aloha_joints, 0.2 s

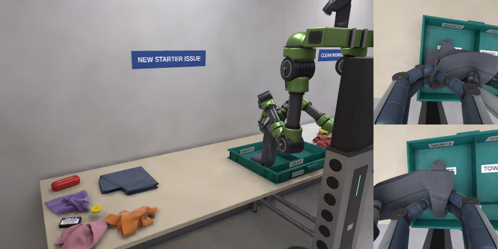R joints -16 -11 134 38 -91 110, 416 -56 284, 33 9 -94, 3 -100 -8, 1, tips 0 -8 141, 12 9 144, -12 11 144. L joints -18 -8 136 36 -94 115, 417 47 310, 33 -7 -94, -2 -100 6, 0, tips 0 6 140, 12 -10 144, -12 -10 144. Torso joints 788. Base. Camera -779 1350 815, 82 -49 -28, -51 -86 0
[-0.321, -0.138, 2.379, 0.624, -1.644, 2.000, 0.00, 0.000, 0.006, 0.140, 0.012, -0.010, 0.144, -0.012, -0.010, 0.144, -0.277, -0.190, 2.335, 0.666, -1.586, 1.912, 0.01, 0.000, -0.008, 0.141, 0.012, 0.009, 0.144, -0.012, 0.011, 0.144, 0.788, 0.000, 0.000, 0.000]

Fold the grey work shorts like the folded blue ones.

[-0.333, -0.201, 2.382, 0.638, -1.628, 2.020, 0.00, 0.000, -0.014, 0.128, 0.012, 0.010, 0.135, -0.012, 0.010, 0.135, -0.288, -0.246, 2.331, 0.676, -1.581, 1.932, 0.00, 0.000, 0.015, 0.127, 0.012, -0.011, 0.134, -0.012, -0.010, 0.134, 0.788, 0.000, 0.000, 0.000]
